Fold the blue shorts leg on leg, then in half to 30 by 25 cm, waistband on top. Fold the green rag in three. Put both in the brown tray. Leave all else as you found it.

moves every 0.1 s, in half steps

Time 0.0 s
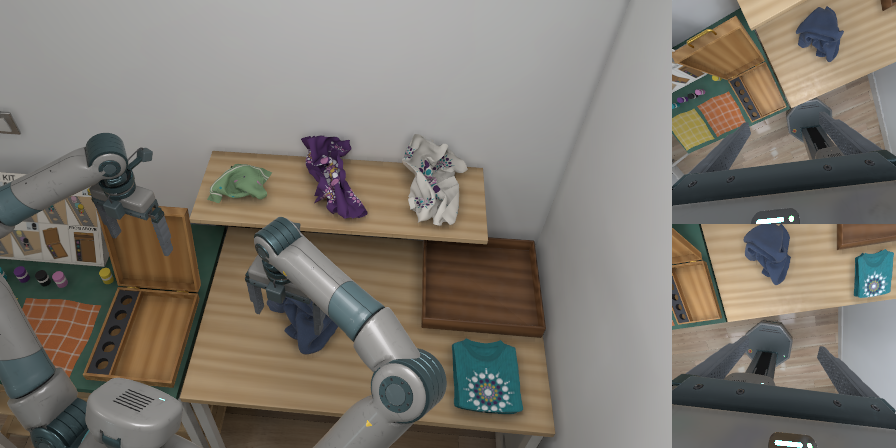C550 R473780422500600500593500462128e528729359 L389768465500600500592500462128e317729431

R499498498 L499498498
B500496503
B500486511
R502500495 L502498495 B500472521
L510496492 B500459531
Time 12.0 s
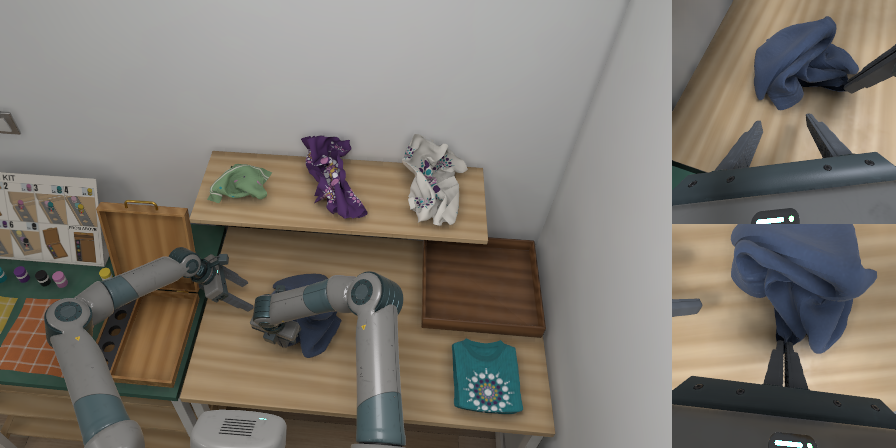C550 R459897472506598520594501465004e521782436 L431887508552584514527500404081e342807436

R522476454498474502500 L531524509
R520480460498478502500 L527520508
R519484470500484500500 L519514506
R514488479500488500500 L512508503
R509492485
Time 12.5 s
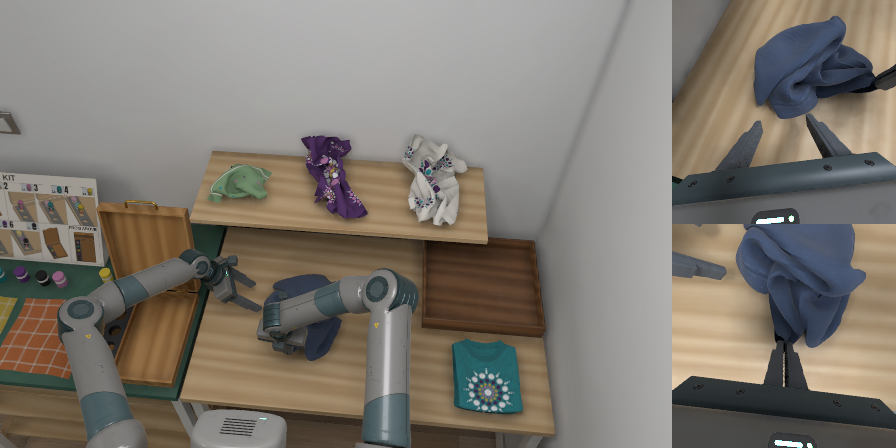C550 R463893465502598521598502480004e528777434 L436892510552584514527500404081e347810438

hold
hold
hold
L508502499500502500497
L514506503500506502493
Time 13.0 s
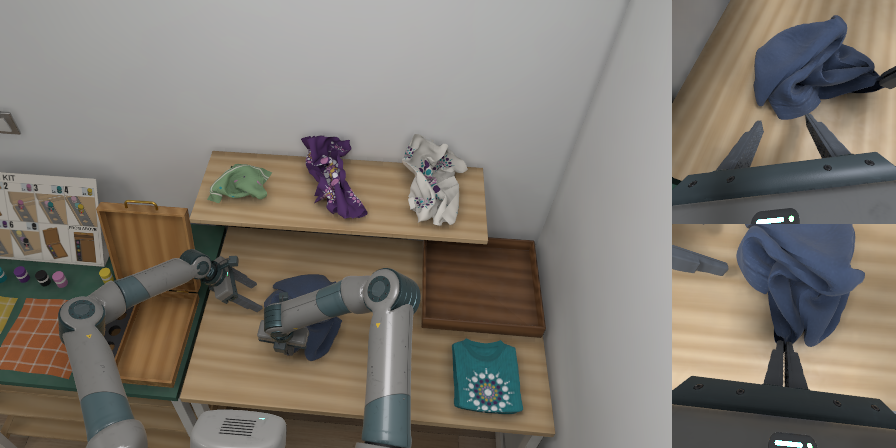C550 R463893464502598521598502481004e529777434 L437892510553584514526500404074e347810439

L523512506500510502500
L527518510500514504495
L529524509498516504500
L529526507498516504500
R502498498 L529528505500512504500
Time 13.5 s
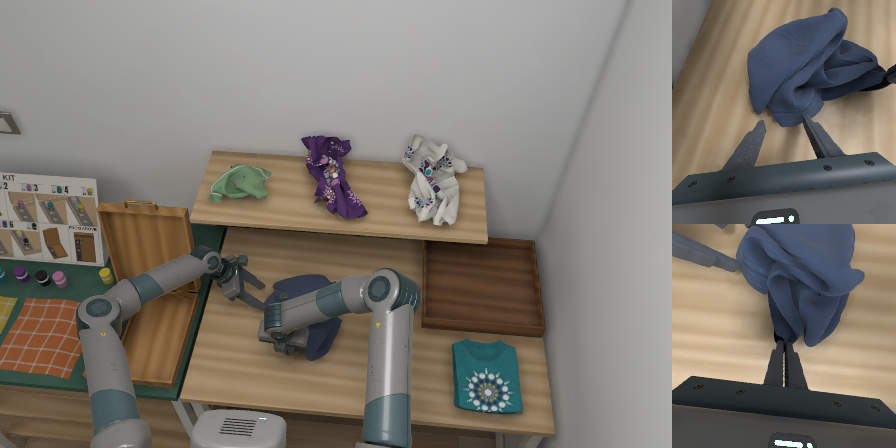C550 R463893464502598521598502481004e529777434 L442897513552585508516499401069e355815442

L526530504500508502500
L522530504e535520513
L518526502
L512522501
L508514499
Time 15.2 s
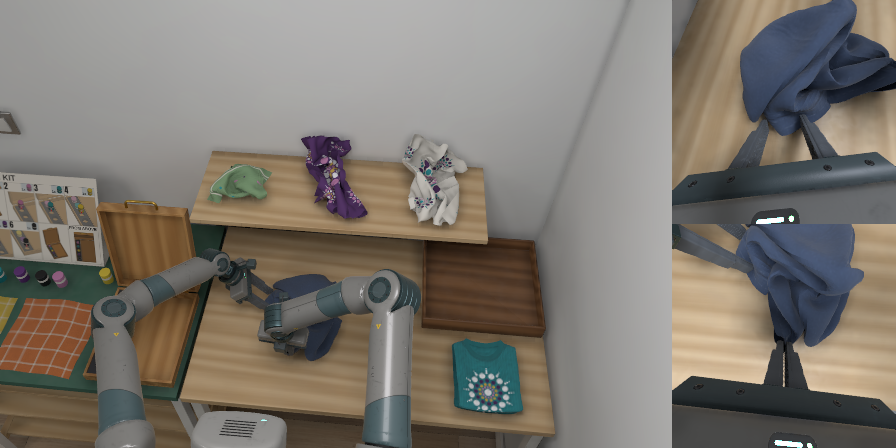C550 R463893464502598521598502481004e529777433 L446903514551586506513499401058e362819445

L500504498502500502490
hold
L500504498500500502497
hold
hold
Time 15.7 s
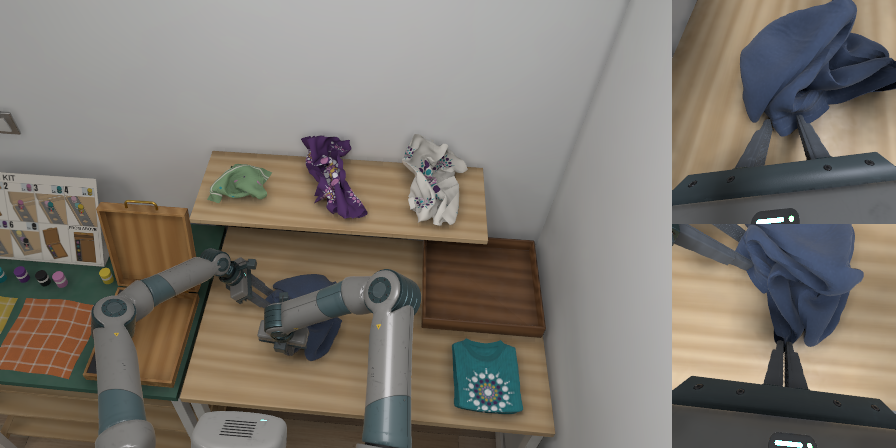C550 R463893464502598521598502481004e529777433 L446903514551586506513499401046e362819445

hold
L500504498502500500490
L500504498502500500490
hold
hold
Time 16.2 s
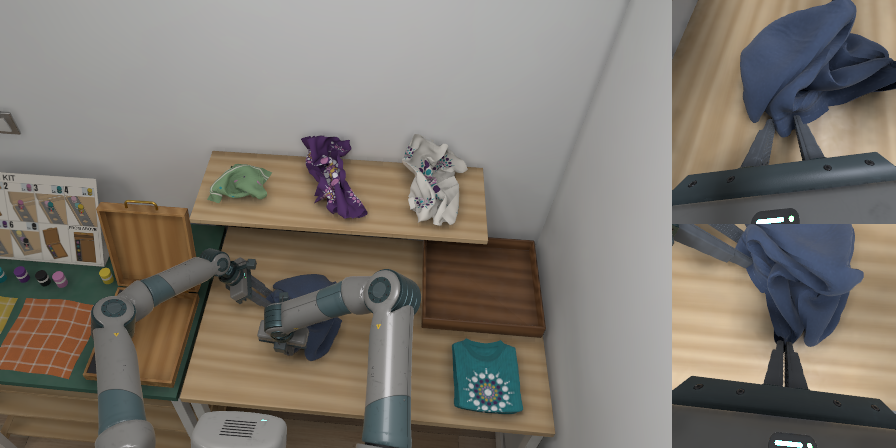C550 R463893464502598521598502481004e529777433 L446903514552585506513499401036e362819445

L500504498500500502490
hold
L500504498500500502490
hold
L500504496502500502491
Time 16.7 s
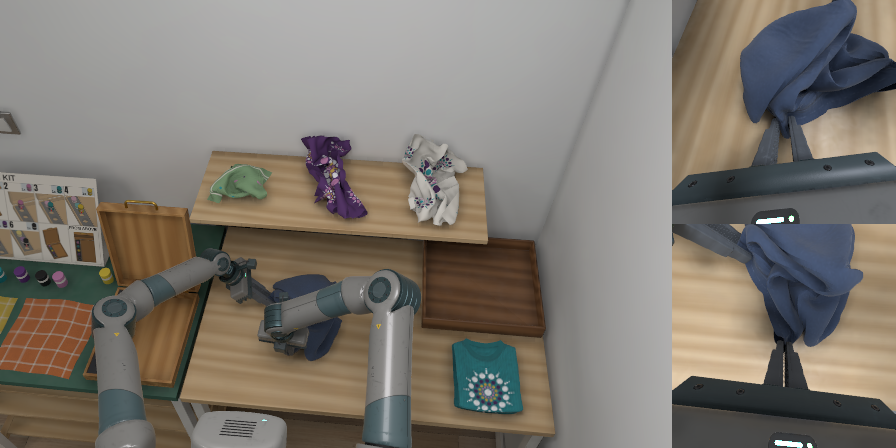C550 R463893464502598521598502481004e529777433 L446903514551586506513499401018e362819445

hold
hold
hold
hold
L500504498500498500495
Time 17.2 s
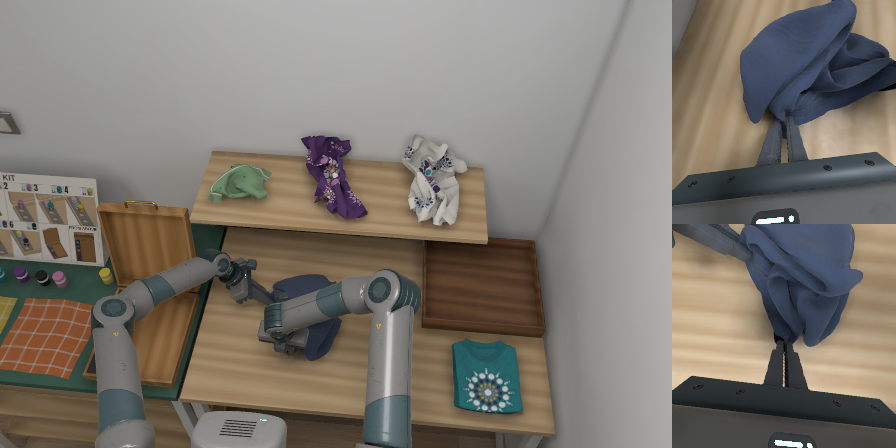C550 R463893464502598521598502481004e529777433 L446903514551586507513500401006e362819445

L500504498500498500495
hold
hold
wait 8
R514492495500496500500 L493494485500504502500
R527484491500492502500 L485482471502508502500
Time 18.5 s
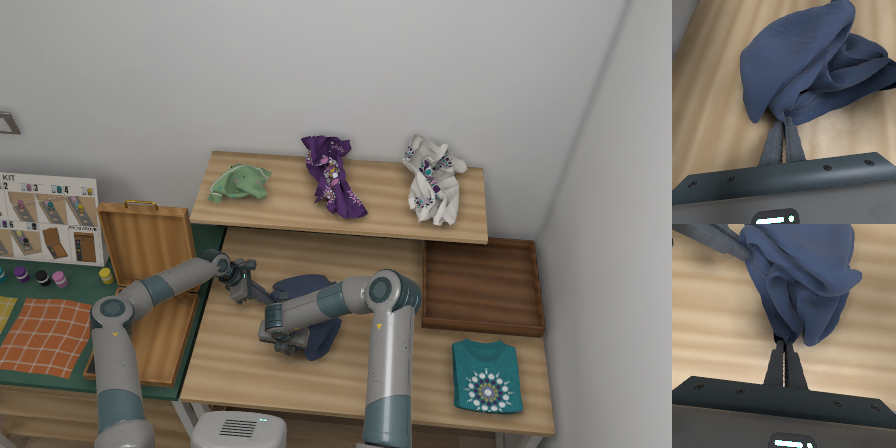C550 R464892464502598521598502482004e530777433 L446903513551586507513500401006e361819445

R547472488502484502500 L475462452506512501500
R561462482502480502500e572472477 L472444436508516501500
R566452478502476502500e581464468 L473430428508518501500
R566448476502476504500e585464464 L479426426508520501500
R564446476502478504500 L485424425508520501500
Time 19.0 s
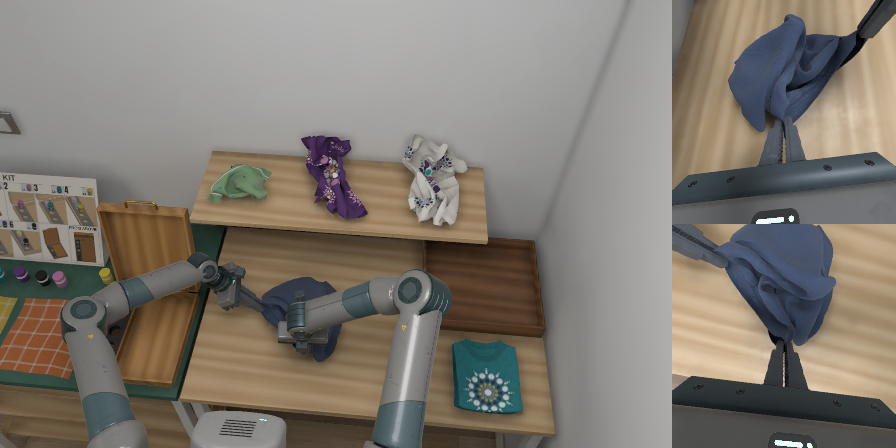C550 R476884461497597522600504497004e544770428 L440891500551586506501506400006e348811439

R560442474503482506500 L489422427508520501500e455450472
R558438473501484506500 L491422427508520499500
R553436469501484508500 L493422426510520499500
R553434469501484508500e585472444 L493420428510520499500
R549432469503484506500 L492420430510520501500
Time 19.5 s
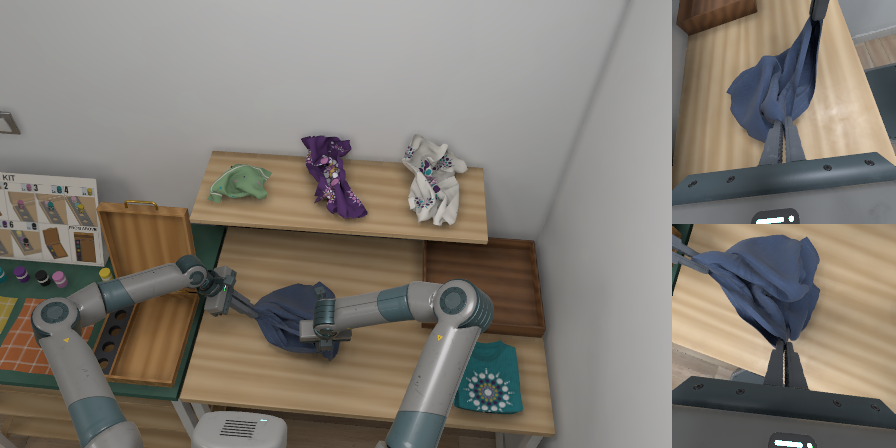C550 R488871455488597523599510510004e564764417 L439875485552585505487513402006e338801432

R547428467503484506500 L490418433510520501500
R545426468503484506500 L490418435510520501500
R541424468501484506500 L490414439510518501500e473460470
R539422470501484506500 L489412445510518503500
R534418473500484504490e559486438 L489408449510518503500
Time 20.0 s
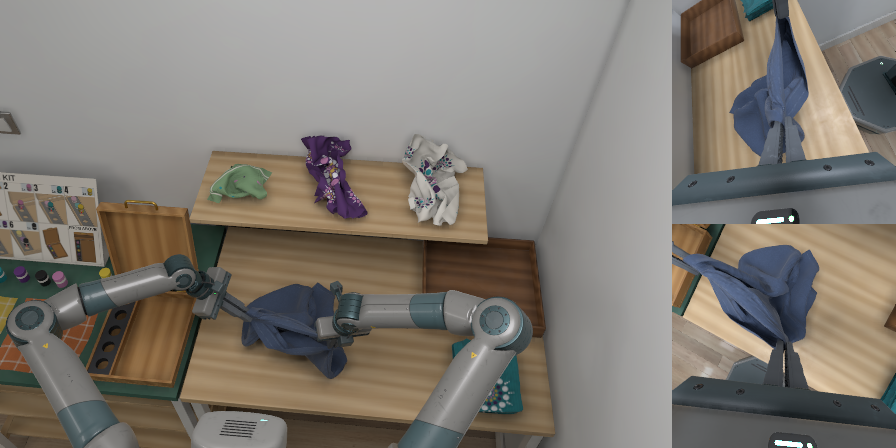C550 R495855449480595523596515523005e580759403 L438857471554584504474521406006e330793425

R530416475500486504500e549484441 L488408453510516503500
R526412475500488502500e541484446 L490404455510516501500
R524412478500490502500e535486448 L490404455508514501500
R524410478500490502500e532486451 L492402459508514501500
R522410480502490502500e528486453 L492402459508514501500
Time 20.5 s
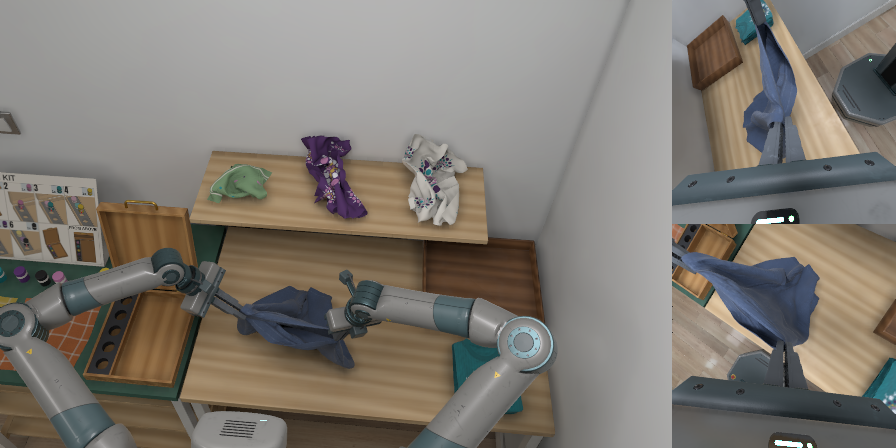C550 R499837445474594522593519533004e589756391 L438838462555584503464527411005e326785419

R522408480502490500500e526486455 L492400461510514501500
R522408480502490500500e520488460 L494400460510514501500
R520404482500490500500e517486462 L496400462508512501490
R518404482500490502500e515488464 L497400464508512501500
R519402484500492502500e511488469 L497398466508512501500
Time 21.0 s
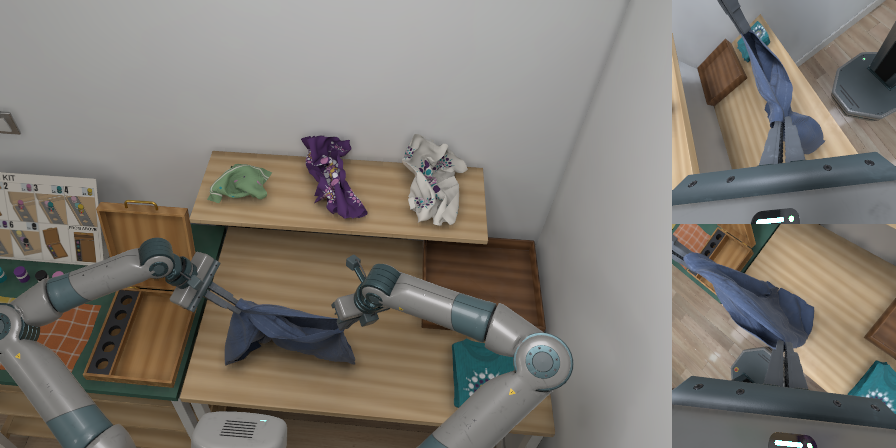C550 R502818442469593521589521541004e594754382 L438818454556583504456533417005e325777415

R519402484502492502500e507486471 L499396466508514501500
R517400484502492500500e504484476 L499396468508514501500
R517400484502490500500e500482478 L499394470508514501500
R515398487502490500500e494480482 L500394474508514501500
R515398487500492500500e493478485 L500392474510514501500
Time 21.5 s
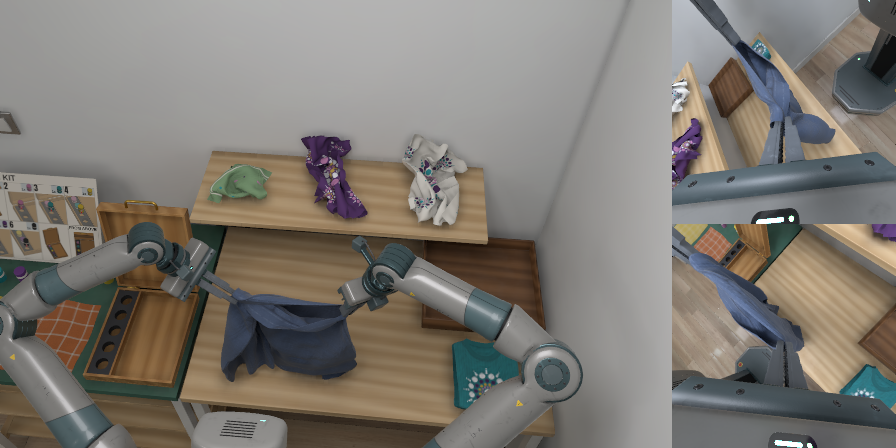C550 R504797439465591520585522548004e595751376 L440797447557582504449538423005e328768412

R513396489502492500500e487476487 L500394476510514501500
R511396489502492500500e485474491 L502394478508512501500
R509404489502492500500e483476494 L502402482508512501500
R507414491500494500500e482478498 L501414486506510499500
R506434495500496500500e484482499 L499432490506508499500
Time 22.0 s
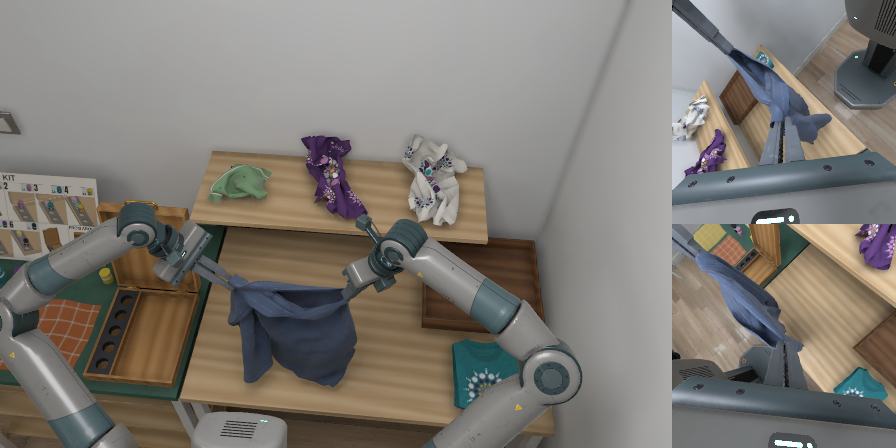C550 R505778437462591518581523554003e592746374 L441777444557582504443543430005e332760411

R504452498500498500500 L499450494504506500500
R504470498 L498468496
hold
hold
hold
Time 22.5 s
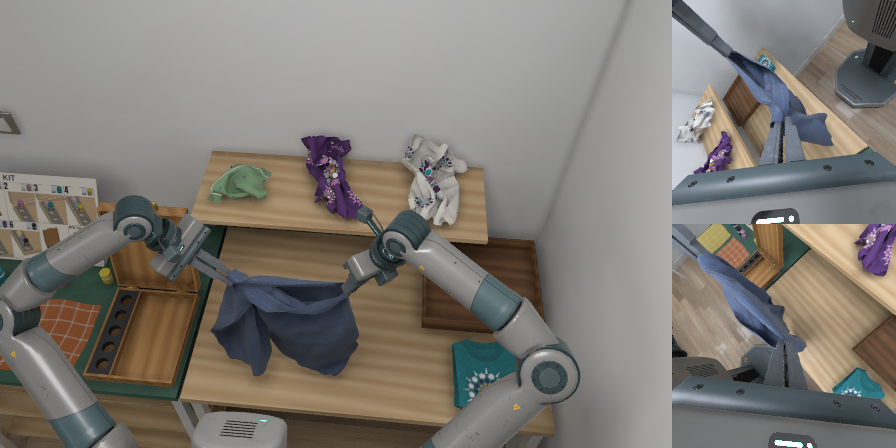C550 R505773436461590518580523555003e591744373 L442773443557582504442544431005e334757411

hold
hold
R504498500
hold
hold
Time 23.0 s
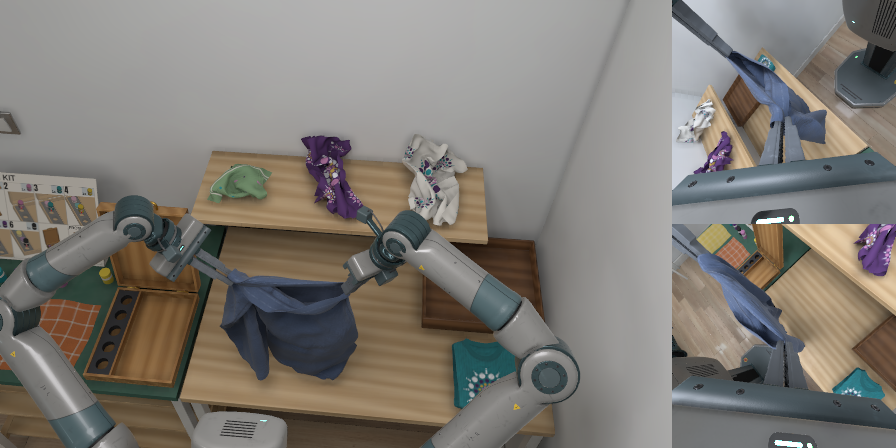C550 R505773436461590518580523555003e591744373 L442773443557582504442544431005e334757411

hold
hold
hold
hold
hold
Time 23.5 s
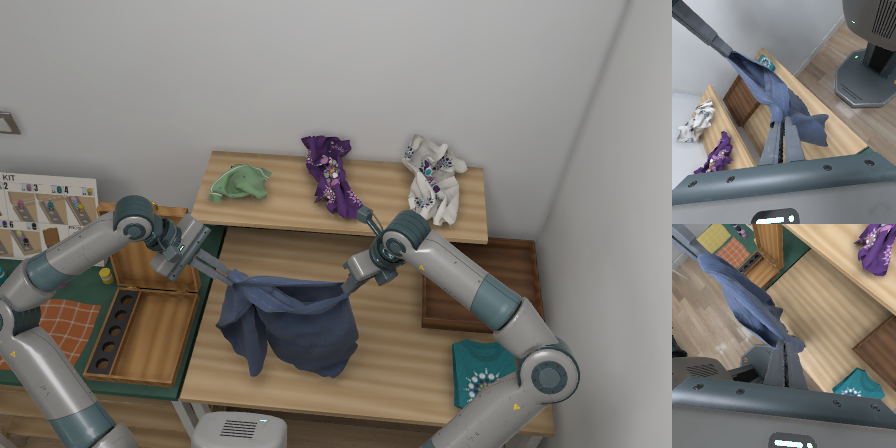C550 R505773436461590518580523555003e591744373 L442773443557582504442544431005e334757411

hold
hold
hold
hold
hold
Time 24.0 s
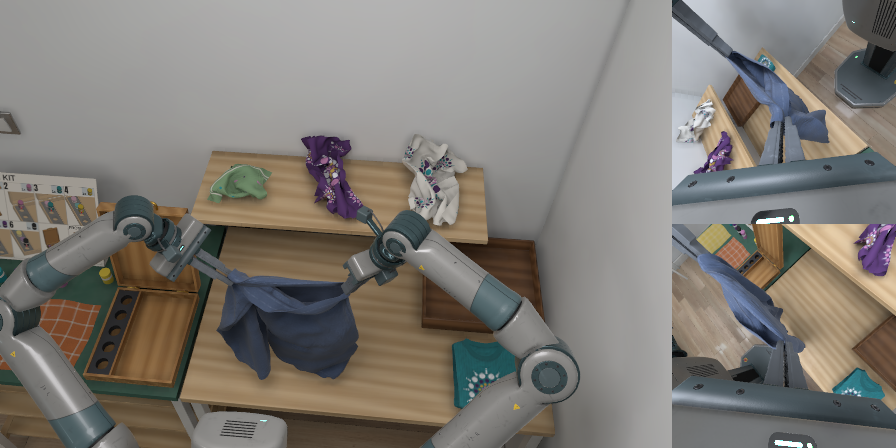C550 R505773436461590518580523555003e591744373 L442773443557582504442544431005e334757411

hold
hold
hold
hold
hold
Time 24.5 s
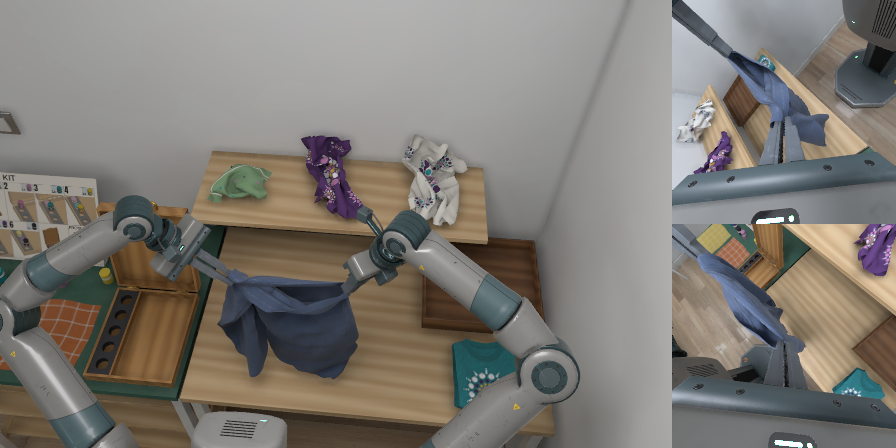C550 R505773436461590518580523555003e591744373 L442773443557582504442544431005e334757411

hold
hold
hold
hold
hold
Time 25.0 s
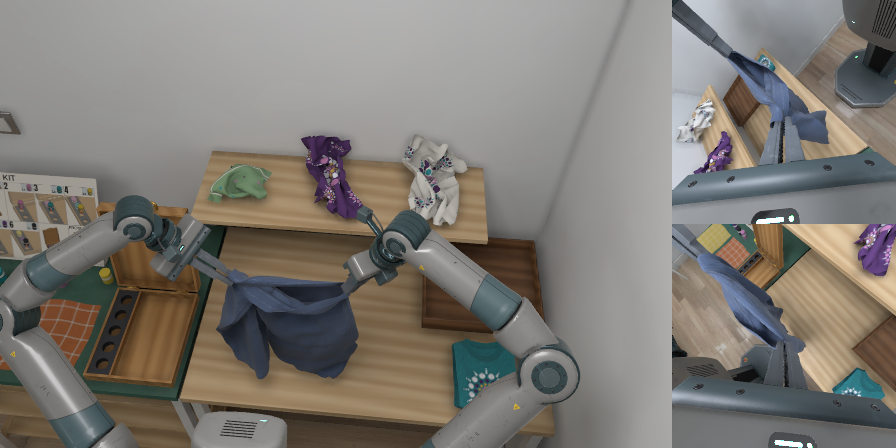C550 R505773436461590518580523555003e591744373 L442773443557582504442544431005e334757411

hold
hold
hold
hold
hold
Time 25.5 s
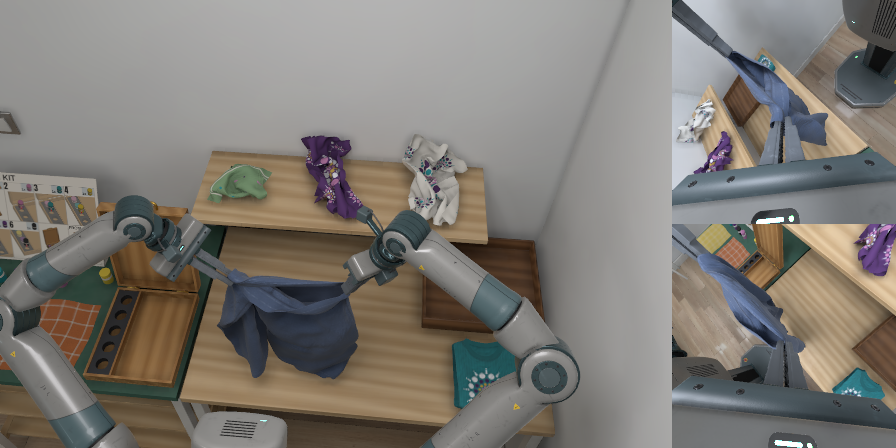C550 R505773436461590518580523555003e591744373 L442773443557582504442544431005e334757411

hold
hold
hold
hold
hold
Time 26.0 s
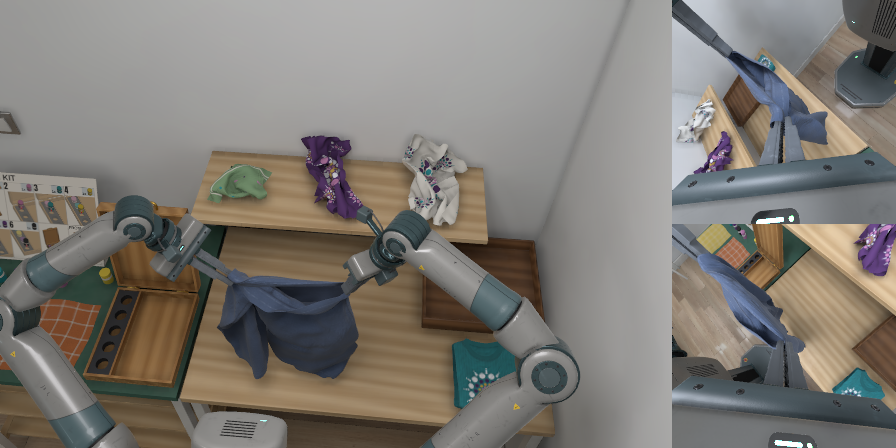C550 R505773436461590518580523555003e591744373 L442773443557582504442544431005e334757411

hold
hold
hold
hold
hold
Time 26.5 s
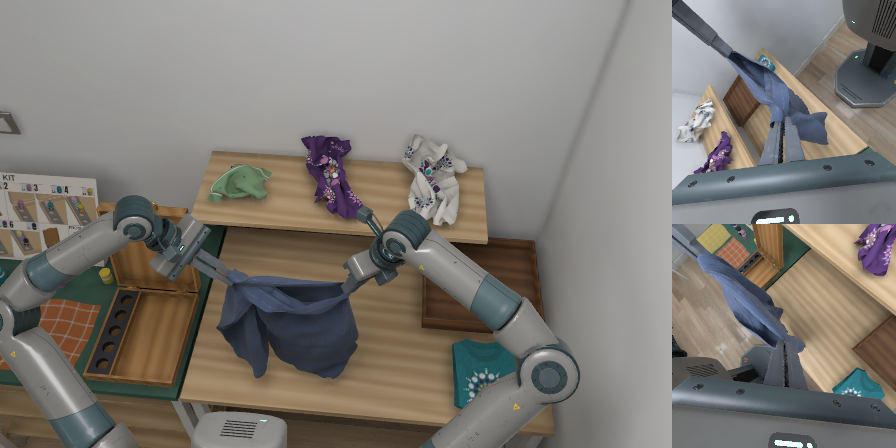C550 R505773436461590518580523555003e591744373 L442773443557582504442544431005e334757411

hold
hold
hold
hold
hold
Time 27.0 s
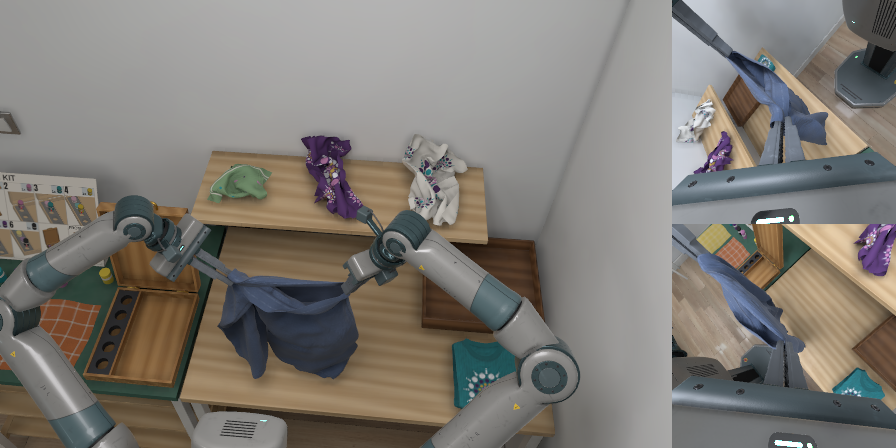C550 R505773436461590518580523555003e591744373 L442773443557582504442544431005e334757411

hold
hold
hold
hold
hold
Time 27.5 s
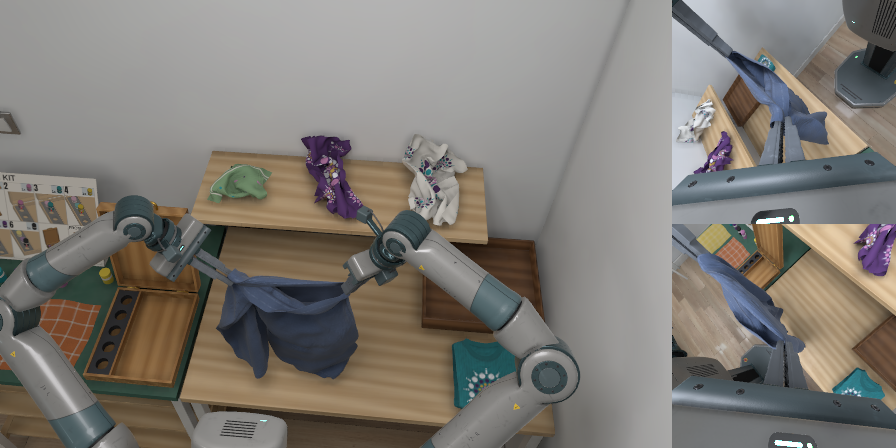C550 R505773436461590518580523555003e591744373 L442773443557582504442544431005e334757411

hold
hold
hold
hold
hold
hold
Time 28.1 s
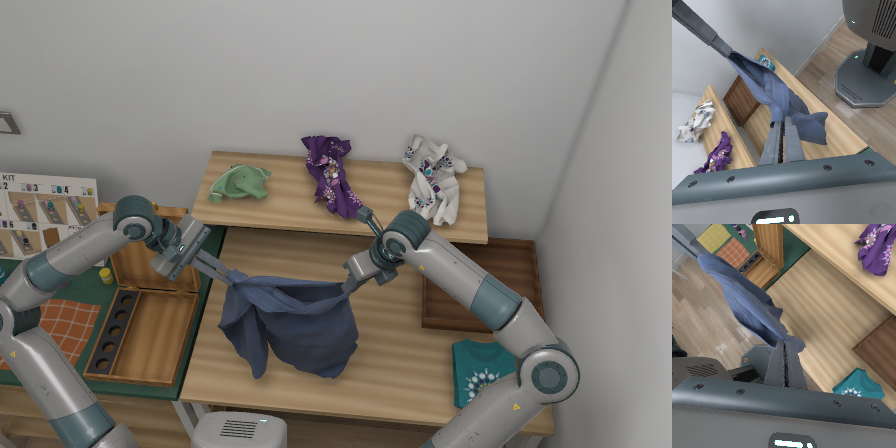C550 R505773436461590518580523555003e591744373 L442773443557582504442544431005e334757411

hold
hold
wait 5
L496496498492490501500
L496496498480474500500
L496496498464450499500
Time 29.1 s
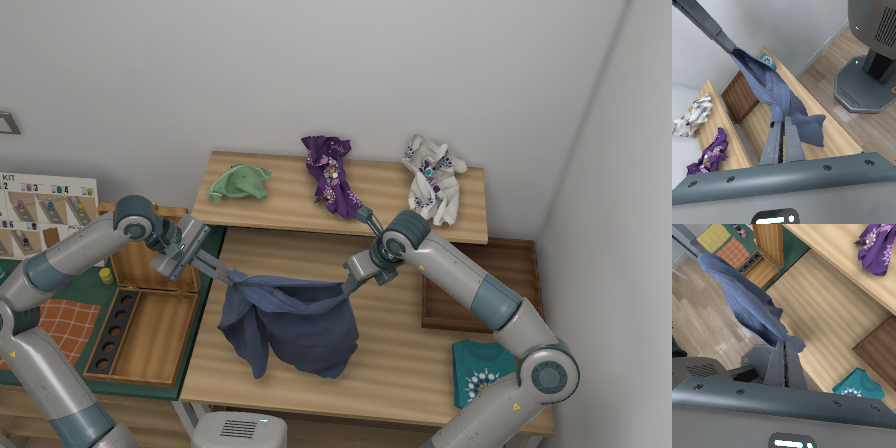C550 R505773437461590518580523555003e591744373 L442773443557582504449539424005e334757410

L496494498451432496500e500478480
L496494498443418497500
L496494500439414496500
L496496500439412496500e502470474
L496496500437410496500
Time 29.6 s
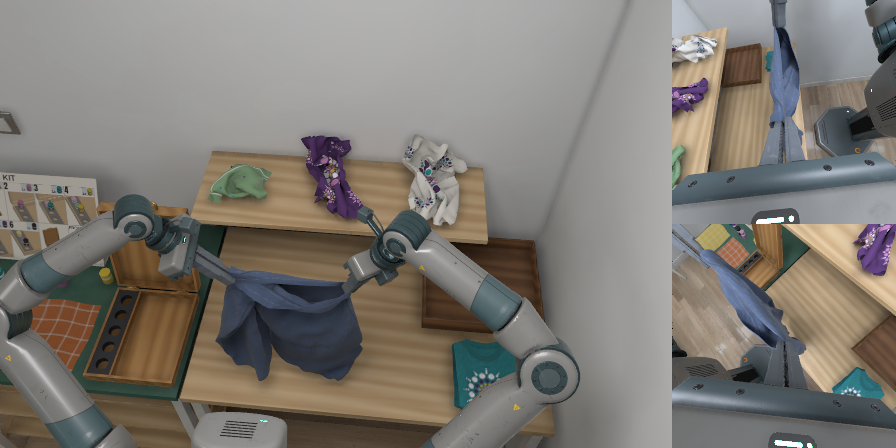C550 R505773437462591518580523555003e591744373 L441773443557582503503502400005e334752406

L498496498437410496500
L498496498438410498500e505468471
L498494498438412498500
L498494500439410496500e505482486
L498494500439410496500
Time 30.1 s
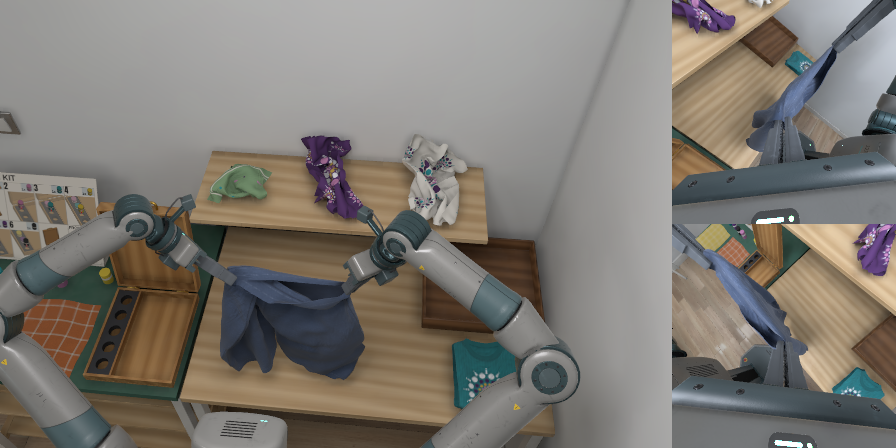C550 R505773436461590518580523555003e591744373 L442772443557582503560461430005e334746400

L496496500439410496500e502498500
L496496500437410496500e503504506
L496496500438410498500
L494496501438410498500e502502504
L494494501438408498500e500498500
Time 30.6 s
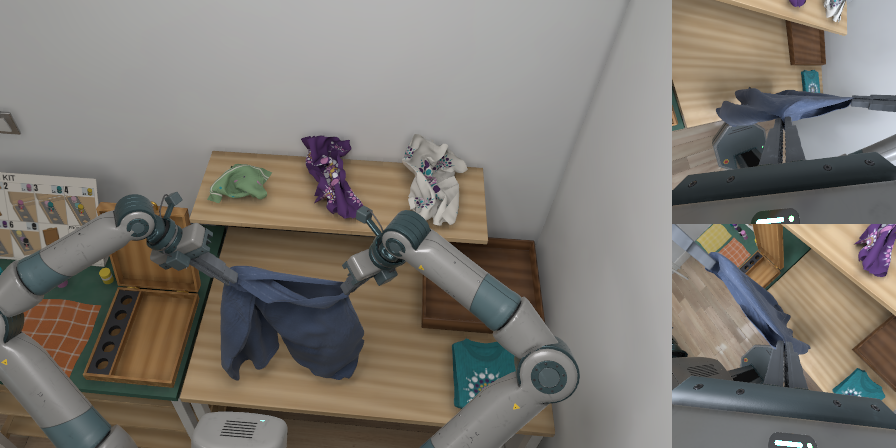C550 R504773437461590518580523555003e591744374 L442773443557582503582442501005e335745400

L492494501440408498500e498504504
L492496501438408498500e500498498
L490496501438408498500e500500500
L490496503440410500500e500500500
L490496503448422501500e502502504
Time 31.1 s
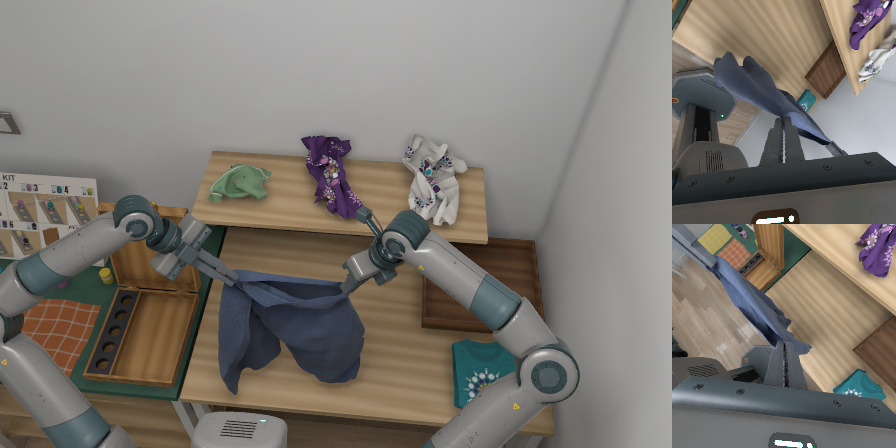C550 R504773437461590518580524556003e591744374 L442772443558581503556457571005e334746400

L490498503456436500500
L490498501468452501500
L488496501478466502500
L488496501488478503500
hold
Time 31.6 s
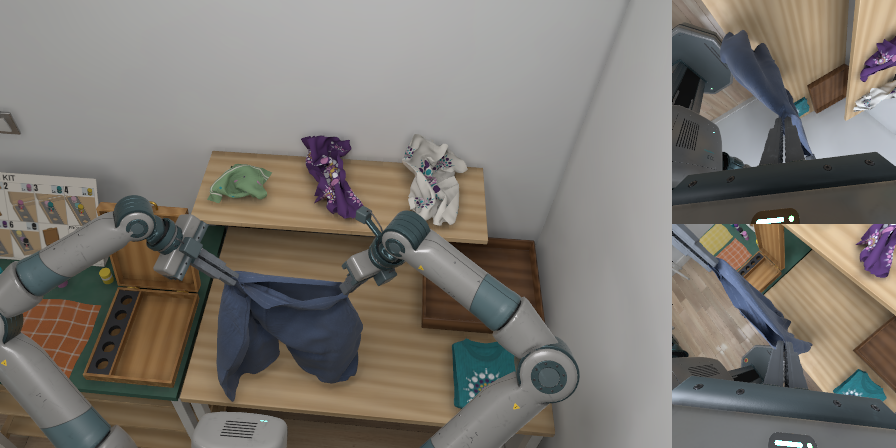C550 R504773437460590518580524556004e591744374 L443772443559581503534472590005e334746399

hold
hold
hold
hold
hold
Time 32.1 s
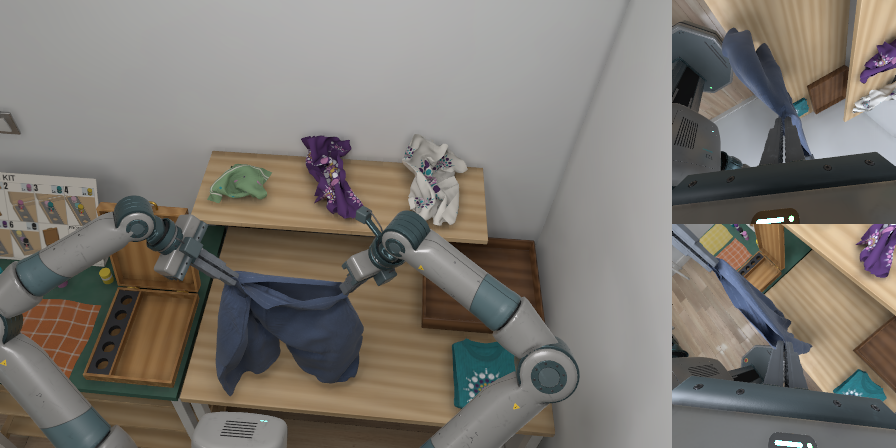C550 R504773437460590518580524556004e591745374 L443772443559581503533473590005e334745399

hold
hold
hold
hold
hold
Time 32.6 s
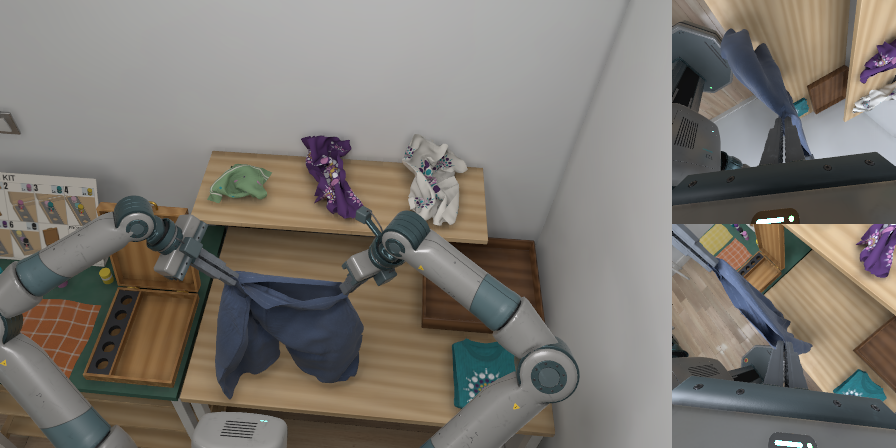C550 R504773437460590518580524556004e591745374 L443772443559581503533473590005e334745399

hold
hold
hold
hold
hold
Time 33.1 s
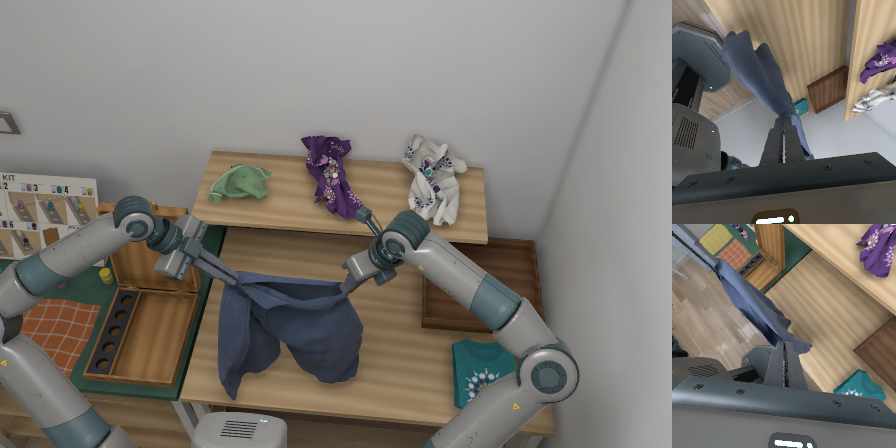C550 R504773437460590518580524556004e591745374 L443772443559581503533473590005e334745399

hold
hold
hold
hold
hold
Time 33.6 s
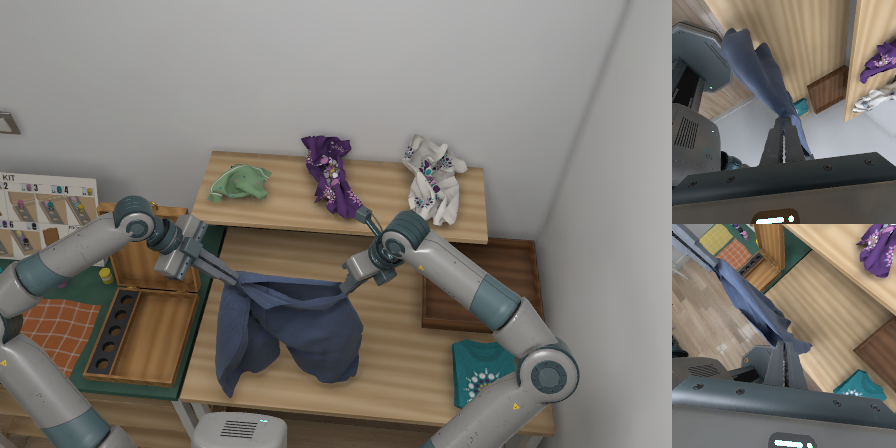C550 R504773437460590518580524556004e591745374 L443772443559581503533473590005e334745399

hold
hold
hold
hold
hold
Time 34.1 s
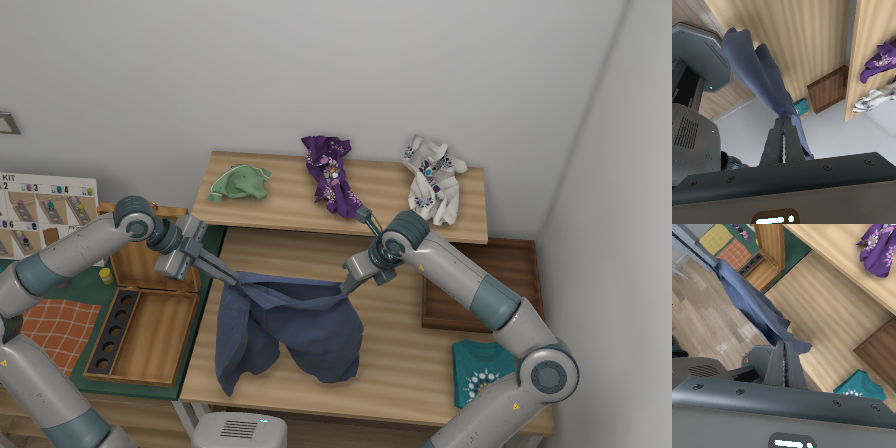C550 R504773437460590518580524556004e591745374 L443772443559581503533473590005e334745399

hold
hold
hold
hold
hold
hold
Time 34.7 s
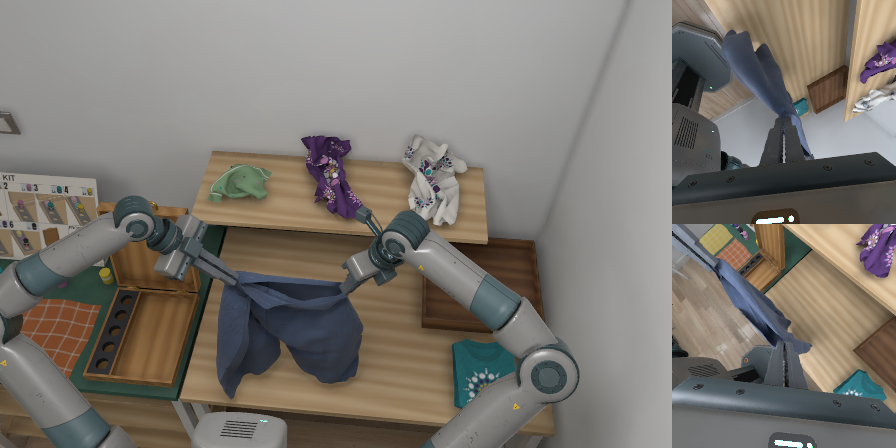C550 R504773437460590518580524556004e591745374 L443772443559581503533473590005e334745399

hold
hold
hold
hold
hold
